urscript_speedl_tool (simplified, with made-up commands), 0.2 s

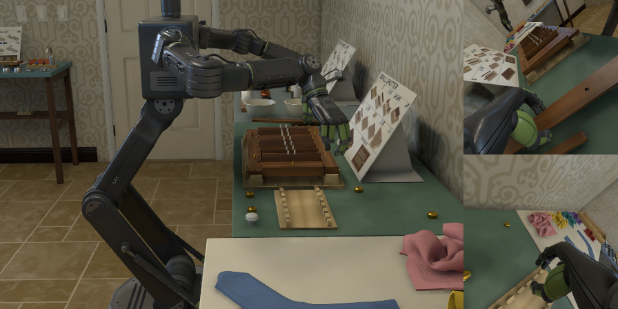R 258 436 1431, 0 100 0, 49 0 -87, 32, tips 15 24 124, 24 70 125, 6 70 125, -10 40 67, -21 39 59. L 291 558 2235, 0 100 -2, 1 2 100, 35, tips 15 -20 124, 24 -69 125, 6 -69 125, -10 -42 57, -22 -41 51. Base. Camera 588, -1 30 95, 100 2 0

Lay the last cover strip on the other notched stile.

right: speedl(in_tool([0.000, 0.000, 0.000, 0.00, 0.00, 0.00]), a=5)
right: rq_move(170)
right: set_thumb([0.000, 0.000, 0.000])
right: set_index([0.000, 0.000, 0.000])
right: set_middle([0.000, 0.000, 0.000])
right: set_ring([0.000, 0.000, 0.000])
right: set_little([0.000, 0.000, 0.000])
left: speedl(in_tool([0.002, -0.002, -0.049, 0.00, 0.00, 0.00]), a=5)
left: rq_move(203)
left: set_thumb([0.000, 0.000, 0.000])
left: set_index([0.000, 0.000, 0.000])
left: set_middle([0.000, 0.000, 0.000])
left: set_ring([0.000, 0.000, 0.000])
left: set_little([0.000, 0.000, 0.000])
set_base([0.000, 0.000, 0.00])
